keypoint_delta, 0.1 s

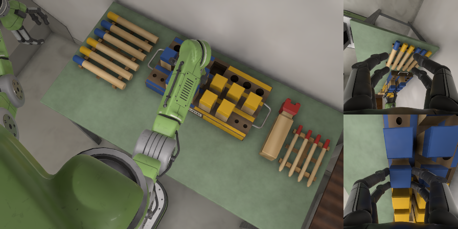R 53 1070 452, 0 100 1, 52 0 85, 42, tips 18 -29 146, 18 29 146, -18 29 146, -18 -29 146. L -481 970 627, 37 93 7, 18 -14 97, 52, tips 19 34 146, 18 -34 146, -18 -34 147, -18 34 146. Base. Camera 1199, -1 95 31, 100 2 0

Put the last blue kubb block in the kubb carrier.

R500500499502500504497500496t500499500i500500500m500500500r500500500 L500500500499501495501499504t500500500i500499500m500499500r500500500 B500500500
